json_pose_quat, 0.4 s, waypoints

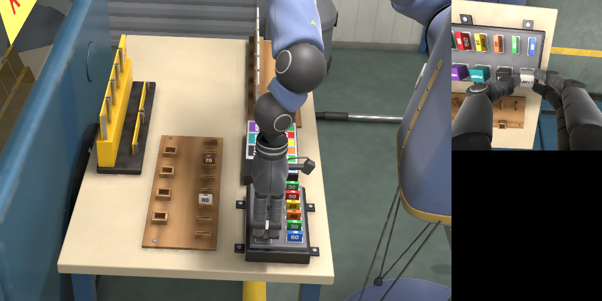R 460 379 82, 0 0 -100, -14 99 0, 21, tips 0 -22 175, 15 22 177, -15 22 177. Camera 387 1488 1067, 11 -80 -59, -99 -16 3
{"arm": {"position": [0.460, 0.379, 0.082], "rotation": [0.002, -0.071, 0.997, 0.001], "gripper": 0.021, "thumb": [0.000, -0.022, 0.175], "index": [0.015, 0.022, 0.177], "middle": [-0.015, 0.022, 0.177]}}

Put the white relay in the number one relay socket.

{"arm": {"position": [0.460, 0.379, 0.065], "gripper": 0.006, "thumb": [0.000, 0.009, 0.160], "index": [0.015, -0.004, 0.165], "middle": [-0.015, -0.004, 0.166]}}
